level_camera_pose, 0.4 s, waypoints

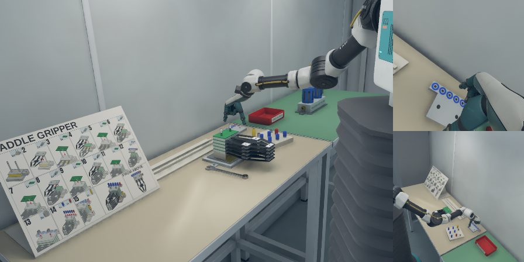R 139 488 1520, 0 100 -1, -76 0 64, 64, tips 15 -8 124, 15 97 126, 7 44 74, -10 40 66, -22 39 60. Base. Camera 1394, -2 33 94, 100 7 0
R535622630500600499424500564064t500500500i500500500m500500500r500500500l500500500 B500500500

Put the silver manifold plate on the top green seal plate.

R535632631500600500422500562064i500504498l500501500
